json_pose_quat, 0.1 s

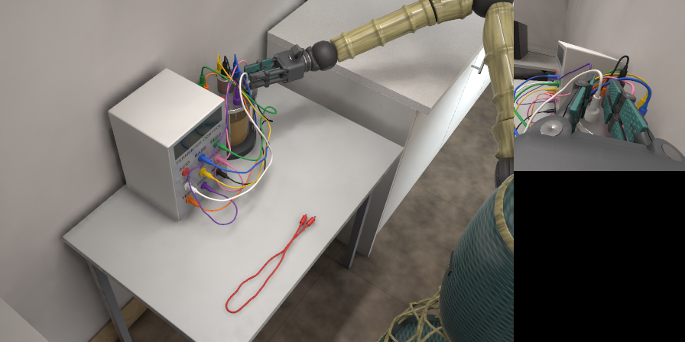R 827 -345 272, 73 68 -1, 68 -73 -1, 26. Base. Camera 455 805 1283, 19 -62 -76, -95 -31 2
{"arm": {"position": [0.827, -0.345, 0.272], "rotation": [0.261, -0.661, -0.258, -0.655], "gripper": 0.026}, "base": [0.000, 0.000, 0.000]}

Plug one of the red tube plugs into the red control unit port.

{"arm": {"position": [0.803, -0.367, 0.274], "rotation": [0.262, -0.660, -0.257, -0.656]}}
